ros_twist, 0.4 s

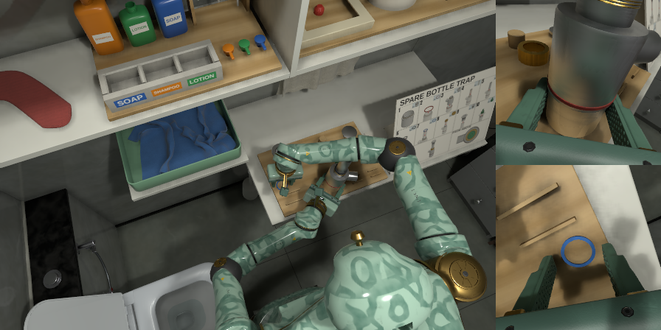R 530 -60 838, 0 -1 -100, 24 97 0, 53. L 468 -226 845, 55 -80 -24, -82 -57 0, 61. Base. Camera 163 199 1898, 41 -14 -90, -35 -94 -1

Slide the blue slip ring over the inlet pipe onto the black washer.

right_twist: {linear: {x: -0.001, y: 0.001, z: -0.029}, angular: {x: 0.00, y: 0.00, z: 0.00}}
right_gripper: {position: 0.053}
left_twist: {linear: {x: 0.000, y: 0.000, z: 0.000}, angular: {x: 0.00, y: 0.00, z: 0.00}}
left_gripper: {position: 0.052}
cmd_vel: {linear: {x: 0.000, y: 0.000}, angular: {z: 0.000}}
